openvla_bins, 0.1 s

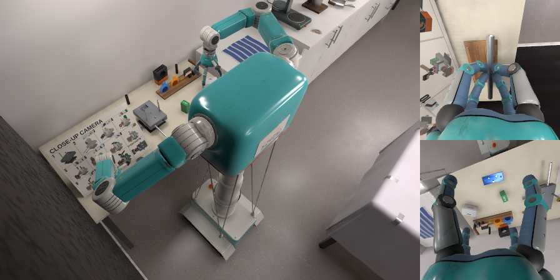R -9 -334 1317, -4 56 82, -95 -27 14, 126, tips 0 -73 123, 72 0 123, 0 72 123, -72 0 123. L -455 212 1286, -4 56 83, 100 5 1, 11, tips 0 12 123, 12 0 123, 0 -12 123, -14 0 123. Base. Camera 2064, 4 -56 -83

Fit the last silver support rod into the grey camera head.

128 128 128 128 128 128 255 128 128 128 128 128 128 128 128 128 128 128 128 137 113 123 128 135 138 0 128 127 128 127 128 128 128 129 127 129 128 127 128 128 128
